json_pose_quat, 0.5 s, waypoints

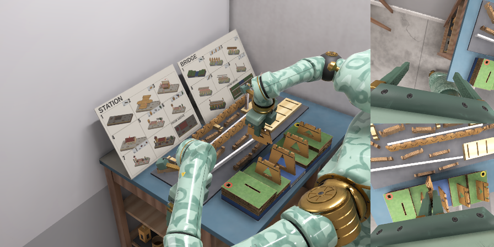R 477 -123 184, 17 -18 -97, -3 -98 18, 5. L 426 300 204, 20 0 -98, -1 -100 0, 110. Base. Camera -102 850 1037, 55 -59 -59, -75 -65 -5
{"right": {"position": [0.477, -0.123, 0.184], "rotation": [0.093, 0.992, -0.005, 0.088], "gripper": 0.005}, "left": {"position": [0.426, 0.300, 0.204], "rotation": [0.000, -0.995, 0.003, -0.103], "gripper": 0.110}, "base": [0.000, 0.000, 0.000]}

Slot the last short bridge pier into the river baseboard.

{"right": {"position": [0.425, -0.015, 0.173], "rotation": [0.130, 0.988, -0.007, 0.082], "gripper": 0.000}}
